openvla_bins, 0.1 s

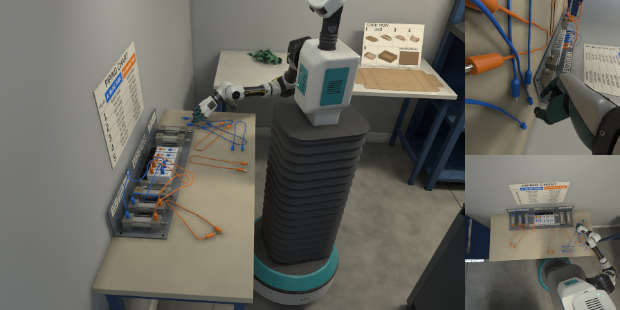R -193 -183 1795, -79 37 48, -20 60 -77, 13, tips 15 27 124, 15 67 125, 7 44 74, -10 40 66, -21 39 60. Base. Camera 1864, 2 -79 -61

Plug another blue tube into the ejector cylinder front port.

124 131 132 128 128 128 35 128 128 128 128 128 128 128 128 128 128 128 128 128 128 128 128 128 128
